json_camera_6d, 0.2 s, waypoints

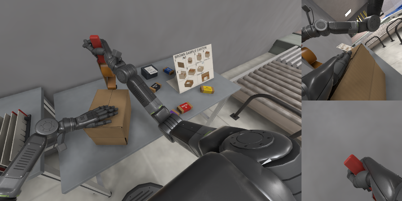R -289 -236 517, -99 -8 -5, 7 -95 30, 0, tips 31 60 109, 20 44 115, 5 32 76, -9 27 75, -24 28 74. L -238 129 610, 37 42 83, -74 67 -1, 29, tips 55 -104 74, 26 -144 97, 4 -153 102, -18 -145 98, -40 -123 85. Base. Head -32 46. Camera 670, 1 -69 -73
{"right": {"position": [-0.289, -0.236, 0.517], "rotation": [0.077, -0.293, -0.953, 0.065, -0.952, 0.298], "gripper": 0.000, "thumb": [0.031, 0.060, 0.109], "index": [0.020, 0.044, 0.115], "middle": [0.005, 0.032, 0.076], "ring": [-0.009, 0.027, 0.075], "little": [-0.024, 0.028, 0.074]}, "left": {"position": [-0.238, 0.129, 0.610], "rotation": [0.560, 0.607, -0.564, -0.740, 0.672, -0.012], "gripper": 0.029, "thumb": [0.055, -0.104, 0.074], "index": [0.026, -0.144, 0.097], "middle": [0.004, -0.153, 0.102], "ring": [-0.018, -0.145, 0.098], "little": [-0.040, -0.123, 0.085]}, "base": [0.000, 0.000, 0.000], "head": [-0.560, 0.803]}

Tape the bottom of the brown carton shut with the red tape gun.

{"right": {"position": [-0.288, -0.204, 0.495], "rotation": [0.084, -0.152, -0.985, 0.060, -0.986, 0.158], "gripper": 0.000, "thumb": [0.021, 0.073, 0.102], "index": [0.019, 0.033, 0.108], "middle": [0.006, 0.031, 0.069], "ring": [-0.008, 0.026, 0.071], "little": [-0.024, 0.026, 0.068]}, "left": {"position": [-0.240, 0.135, 0.614], "rotation": [0.560, 0.604, -0.566, -0.748, 0.663, -0.034], "gripper": 0.026, "thumb": [0.054, -0.104, 0.075], "index": [0.026, -0.140, 0.100], "middle": [0.004, -0.150, 0.106], "ring": [-0.017, -0.142, 0.100], "little": [-0.040, -0.122, 0.085]}, "base": [0.000, 0.000, 0.000], "head": [-0.558, 0.803]}
